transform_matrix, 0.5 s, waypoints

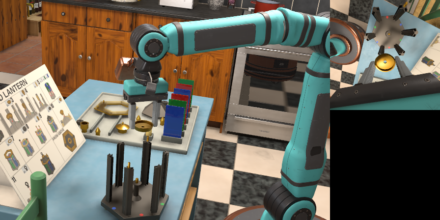R 600 62 227, -1 -1 -100, 98 21 -1, 55. Camera 789 1118 731, -21 -89 -39, -98 19 8
matrix: -0.206 0.979 -0.005 0.600 0.979 0.206 -0.006 0.062 -0.005 -0.006 -1.000 0.227; gripper: 0.055

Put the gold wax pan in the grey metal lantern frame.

matrix: -0.218 0.976 -0.001 0.617 0.976 0.218 0.004 0.132 0.004 0.000 -1.000 0.154; gripper: 0.045
